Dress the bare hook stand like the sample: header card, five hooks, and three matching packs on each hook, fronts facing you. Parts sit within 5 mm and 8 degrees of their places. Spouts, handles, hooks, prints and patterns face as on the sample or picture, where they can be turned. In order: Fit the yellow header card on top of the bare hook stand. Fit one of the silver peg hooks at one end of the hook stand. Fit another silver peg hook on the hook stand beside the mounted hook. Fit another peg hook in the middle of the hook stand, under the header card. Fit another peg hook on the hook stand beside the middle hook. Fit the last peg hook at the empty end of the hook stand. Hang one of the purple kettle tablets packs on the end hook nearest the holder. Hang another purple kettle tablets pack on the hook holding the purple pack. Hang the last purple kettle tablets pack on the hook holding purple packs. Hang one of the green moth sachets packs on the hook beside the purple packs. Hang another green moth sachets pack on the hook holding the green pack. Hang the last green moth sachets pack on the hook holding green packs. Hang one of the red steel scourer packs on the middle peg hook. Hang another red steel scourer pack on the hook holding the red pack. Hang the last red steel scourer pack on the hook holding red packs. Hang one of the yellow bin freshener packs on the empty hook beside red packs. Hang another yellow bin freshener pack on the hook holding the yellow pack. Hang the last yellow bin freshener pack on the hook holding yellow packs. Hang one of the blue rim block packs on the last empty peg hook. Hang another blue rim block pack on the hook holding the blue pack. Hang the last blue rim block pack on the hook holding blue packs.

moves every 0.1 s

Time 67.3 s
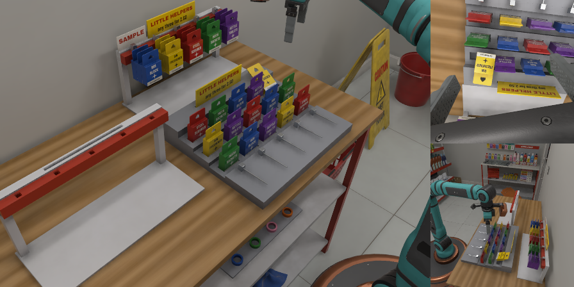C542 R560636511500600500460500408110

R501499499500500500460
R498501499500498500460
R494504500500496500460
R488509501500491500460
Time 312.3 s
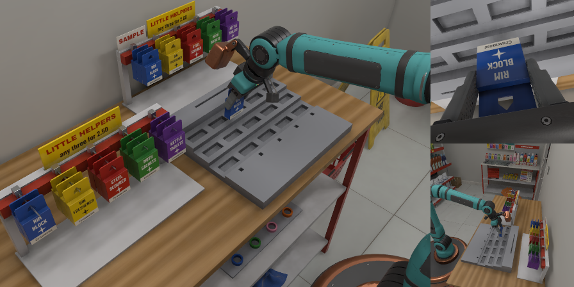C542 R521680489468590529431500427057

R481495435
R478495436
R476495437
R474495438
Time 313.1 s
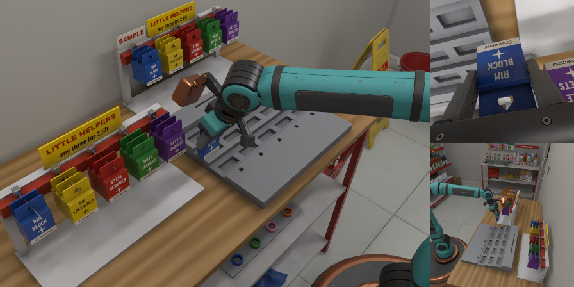C542 R503677445470590530431501427057

R463494444
R460494445
R459495447
R457495448
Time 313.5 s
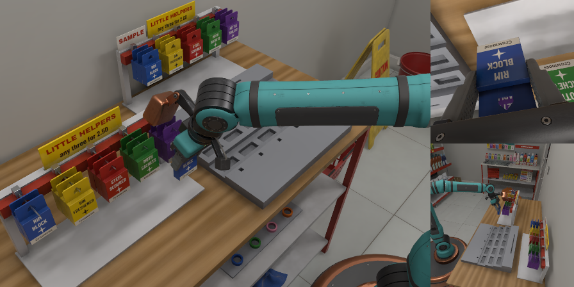C542 R489675426470591529431500428057

R456495450
R454494451
R453494452
R452494453
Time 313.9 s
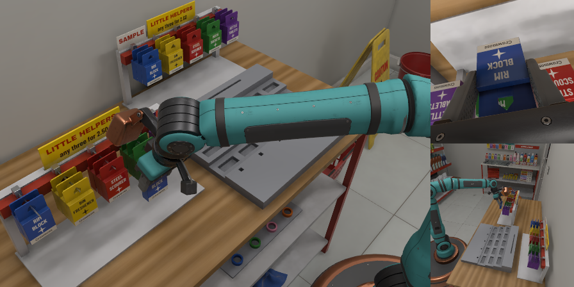C542 R473673408470591529431500427057

R452494454
R451494455499499500500
R451494455
R451494456
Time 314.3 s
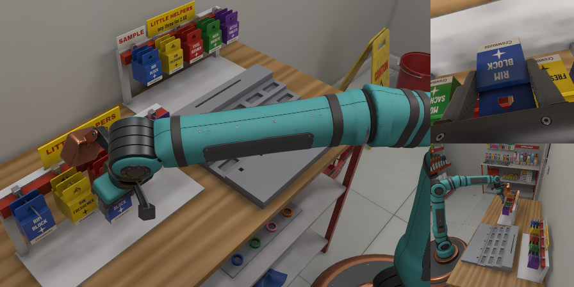C542 R455672392470591528432500427057

R452494456
R454494459
R457495462
R462495469
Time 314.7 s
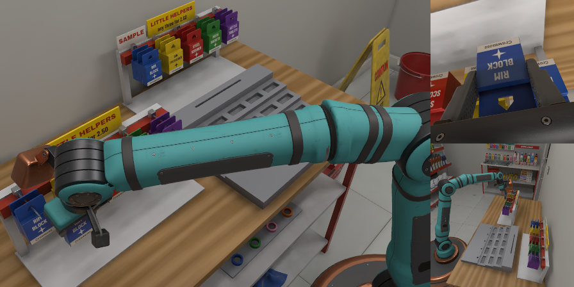C542 R439670377470591528432500427057

R468496475499500500500
R476496484
R483497491
hold
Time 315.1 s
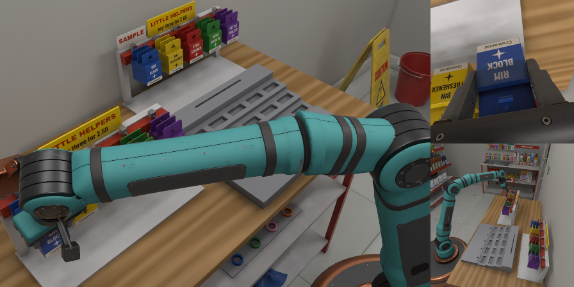C542 R430670371471592527431500427057

R497498499
hold
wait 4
R502498502
hold
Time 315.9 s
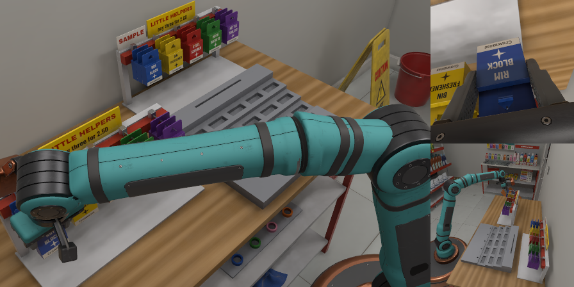C542 R430670371470592527432500427057

hold
R502498501
hold
hold
R498498504
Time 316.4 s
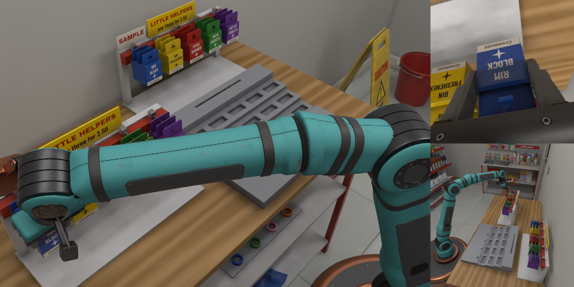C542 R430670371470592527432499427057

R494498507501500500500
R491499511
R489500512
R491502511
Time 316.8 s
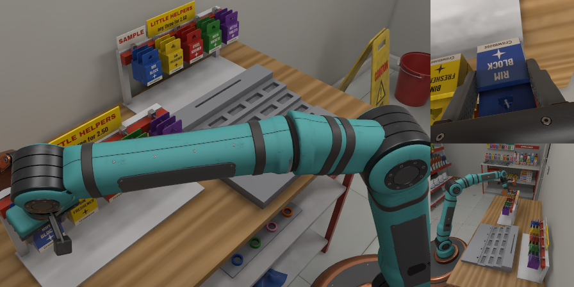C542 R426670375470591528432500427057

R494503508
R498502504
hold
hold
hold
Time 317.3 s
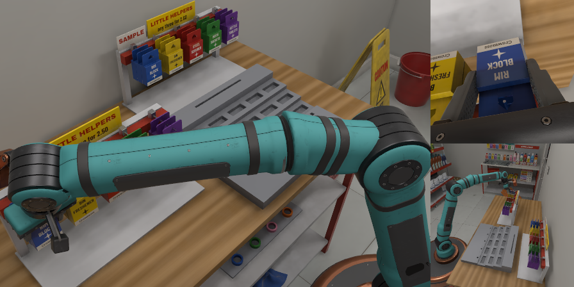C542 R425671376470591528432500427057

R501498500500500500512
hold
hold
hold
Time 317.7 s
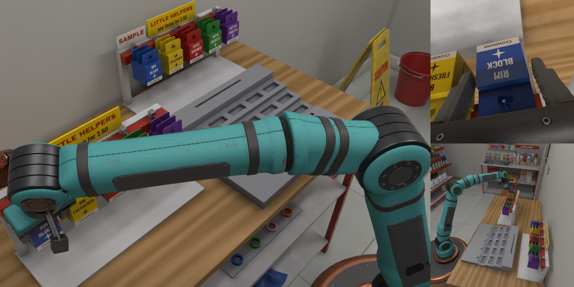C542 R425671376471591528432500427069

R503494499
R505487497
R509474493
R514462488
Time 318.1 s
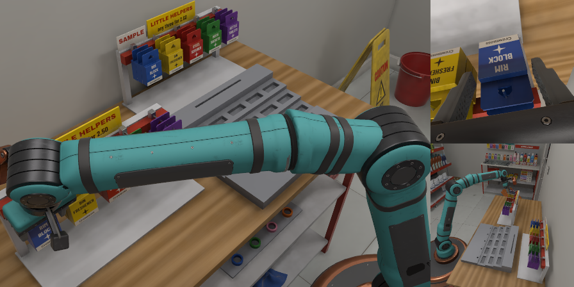C542 R426666374470591528432500427069

R519454483
R524452479
R525456478
R524463479
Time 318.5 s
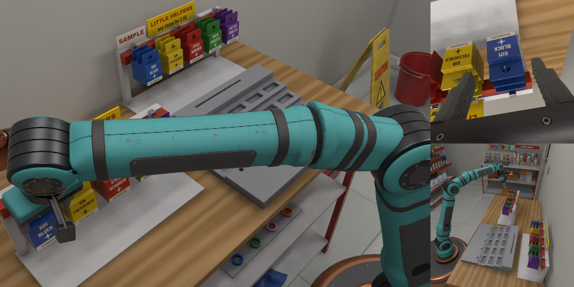C542 R434650367470591528432500427069

R520472483
R515481487
R509488492
R505493497
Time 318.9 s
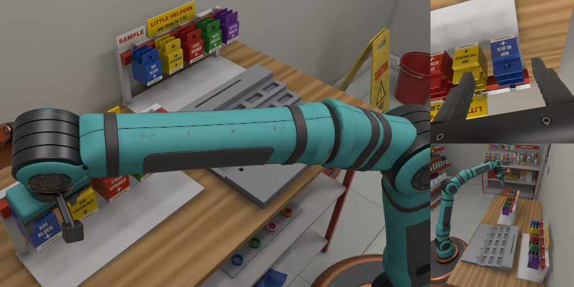C542 R439644363470591528432500427069

hold
R502498500
hold
hold
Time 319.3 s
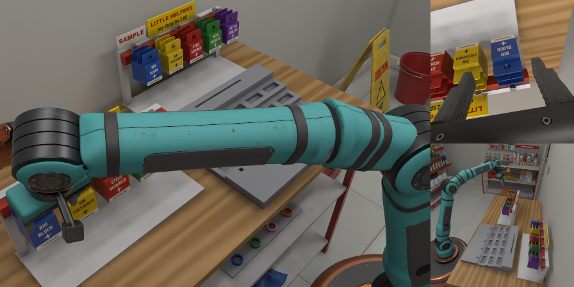C542 R439643362471591528432500427069

hold
hold
hold
hold
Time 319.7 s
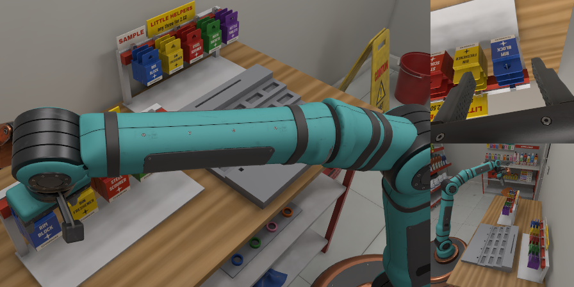C542 R439644362471591528432500427069

done
